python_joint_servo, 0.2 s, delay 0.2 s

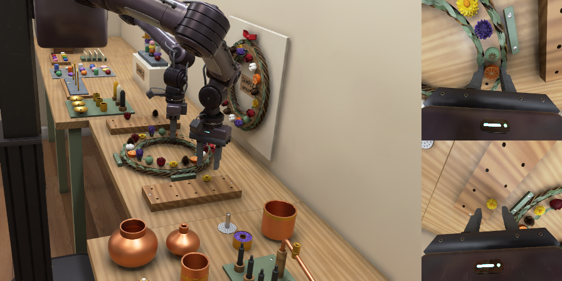R joints 72 52 -108 103 -60 -18 94, 389 -236 87, 0 0 -100, -69 72 0, 42. L joints 58 31 -97 89 -64 -27 122, 394 116 36, 0 0 -100, 36 93 0, 33. Torso joints 856. Base. Camera -73 -1307 664, 37 84 -40, 93 -37 7
right.servo_j([1.255, 0.916, -1.891, 1.806, -1.047, -0.314, 1.646])
right.gripper.move(0.042)
left.servo_j([1.012, 0.547, -1.699, 1.553, -1.121, -0.464, 2.129])
left.gripper.move(0.033)
torso.move(0.856)
base.move(0.000, 0.000, 0.000)

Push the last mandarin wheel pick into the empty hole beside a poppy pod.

right.servo_j([1.255, 0.918, -1.891, 1.810, -1.046, -0.316, 1.647])
left.servo_j([1.011, 0.550, -1.699, 1.559, -1.121, -0.467, 2.130])
left.gripper.move(0.044)
